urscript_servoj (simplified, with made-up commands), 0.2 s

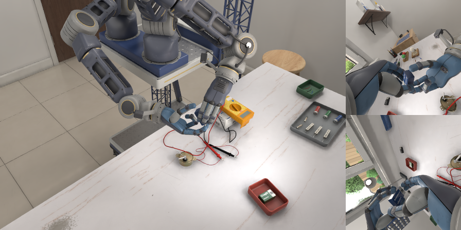R joints -30 82 54 74 74 36 19, 422 548 219, -46 67 58, -11 60 -79, 58, tips 13 4 105, 20 75 105, 5 75 105, -9 34 56. L joints 34 47 -65 117 -81 -84 65, 415 560 227, 29 -12 -95, -87 -46 -20, 21, tips 12 -23 105, 17 -56 105, 3 -57 105, -11 -51 103. Torso joints 527. Camera 914 975 791, -51 -56 -66, -73 68 -1
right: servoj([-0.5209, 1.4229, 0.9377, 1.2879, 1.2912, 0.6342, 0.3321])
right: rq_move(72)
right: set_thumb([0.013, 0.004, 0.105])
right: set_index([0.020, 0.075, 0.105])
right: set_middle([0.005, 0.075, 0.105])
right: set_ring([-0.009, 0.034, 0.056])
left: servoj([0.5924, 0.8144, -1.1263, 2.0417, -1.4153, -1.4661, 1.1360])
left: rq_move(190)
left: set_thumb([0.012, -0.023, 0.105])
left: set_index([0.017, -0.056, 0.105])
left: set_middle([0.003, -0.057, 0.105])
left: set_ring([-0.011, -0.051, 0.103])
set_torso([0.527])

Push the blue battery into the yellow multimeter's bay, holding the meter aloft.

right: servoj([-0.5221, 1.4235, 0.9388, 1.2880, 1.2926, 0.6324, 0.3310])
right: rq_move(71)
right: set_ring([-0.009, 0.034, 0.055])
left: rq_move(239)
left: set_thumb([0.014, -0.046, 0.097])
left: set_index([0.017, -0.043, 0.101])
left: set_middle([0.004, -0.046, 0.101])
